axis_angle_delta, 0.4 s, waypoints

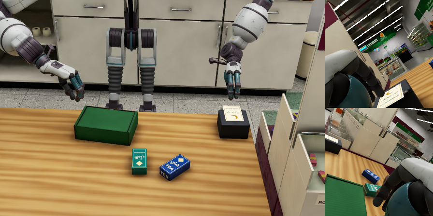R 640 -167 187, 14 33 -93, 46 81 35, 20, tips 21 38 153, 30 78 155, 6 78 154. L 474 491 104, 68 2 -74, -73 -2 -68, 26, tips 21 -35 153, 30 -81 154, 6 -82 154. Base. Camera 2080 186 1152, -82 0 -58, -2 100 2

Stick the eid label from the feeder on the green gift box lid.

right position: 0.0 0.0 0.0; rotation: 0.91 -0.03 0.41 0.1; gripper: 2.0; thumb: 0.0 0.0 0.0; index: 0.0 0.0 0.0; middle: 0.0 0.0 0.0
left position: 3.8 -0.6 -1.8; rotation: 0.24 -0.94 0.23 2.2; gripper: 2.6; thumb: 0.0 0.0 0.0; index: 0.0 0.0 0.0; middle: 0.0 0.0 0.0
base: 0.0 0.0 0.0
